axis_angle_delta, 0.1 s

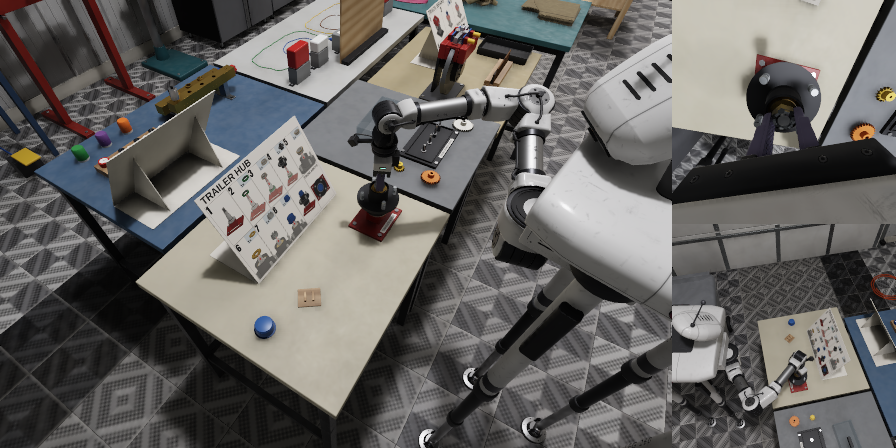R 650 -32 165, 0 0 -100, 61 -79 0, 28. Base. Camera 192 643 944, 44 -47 -77, -73 -68 0

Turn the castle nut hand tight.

position: 0.1 0.0 0.1; rotation: 0.00 -0.02 -1.00 27.4; gripper: 2.0
base: 0.0 0.0 0.0
